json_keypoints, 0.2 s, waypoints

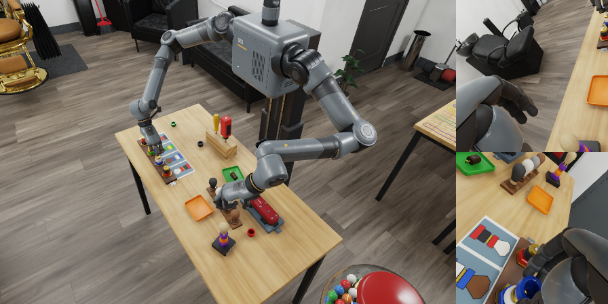R 507 -208 106, -2 -10 -100, 7 99 -10, 25, tips 17 24 123, 25 66 125, 6 67 125, -13 42 57. L 470 370 288, 0 0 -100, -76 65 0, 58, tips 17 -10 124, 27 -84 125, 6 -85 125, -13 -40 66. Base. Camera 814 811 1064, -42 -59 -69, -82 57 1
{"right": {"points": [509.6, -196.8, 225.3, 505.3, -230.7, 108.0, 508.5, -185.6, 103.7], "thumb": [16.9, 24.3, 123.5], "index": [25.2, 65.8, 124.9], "middle": [5.6, 66.5, 124.7], "ring": [-13.5, 42.1, 56.7]}, "left": {"points": [470.0, 370.7, 407.5, 440.1, 395.7, 287.5, 499.8, 345.3, 287.6], "thumb": [16.6, -9.5, 124.0], "index": [26.9, -83.7, 124.8], "middle": [5.6, -84.6, 124.8], "ring": [-13.1, -39.9, 66.2]}, "base": [0.0, 0.0, 0.000]}

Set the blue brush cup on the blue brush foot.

{"right": {"points": [513.3, -194.1, 221.4, 511.3, -221.0, 103.4, 511.8, -190.5, 100.5], "thumb": [17.7, 39.5, 119.6], "index": [24.3, 57.3, 122.7], "middle": [5.6, 59.6, 122.1], "ring": [-13.3, 41.4, 57.5]}, "left": {"points": [469.2, 370.3, 408.0, 439.4, 395.3, 287.9, 499.1, 344.8, 288.0], "thumb": [16.6, -9.6, 124.0], "index": [26.9, -83.9, 124.8], "middle": [5.6, -85.1, 124.9], "ring": [-13.3, -40.2, 65.7]}}
